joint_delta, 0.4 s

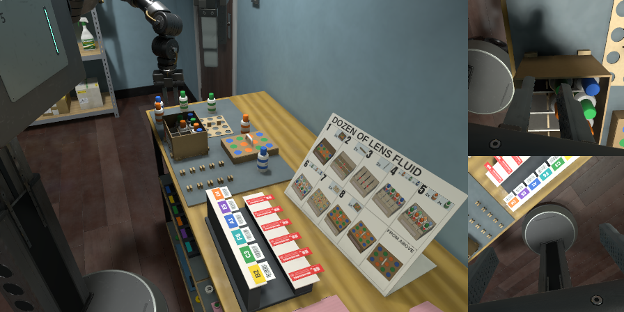R joints 151 -3 -146 91 -27 60 -173, 521 -82 562, 0 0 -100, 0 -100 0, 110. L joints 63 92 -96 125 -62 -17 40, 252 520 162, 0 0 -100, 98 20 0, 26. Torso joints 886. Base. Camera 599 -632 730, -7 81 -58, 100 9 1

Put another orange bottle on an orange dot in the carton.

R500499500499500501500500 L484630426432618559296519 B500500500
